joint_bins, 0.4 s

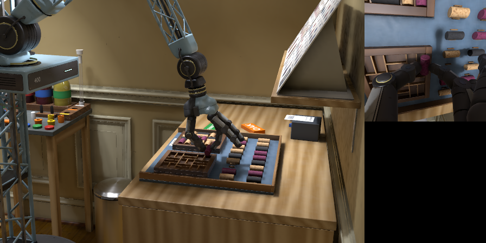R joints -6 47 -2 106 10 15 -8, 758 57 74, 21 4 -98, 98 5 21, 14, tips 0 -20 176, 30 111 168, 0 17 178, -30 111 168. Torso joints 602. Camera 1170 -1504 616, -30 91 -27, 95 31 1

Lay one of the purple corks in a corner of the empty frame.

129 129 128 128 128 128 128 1 128 128 128 128 128 128 128 128 128 128 128 128 128
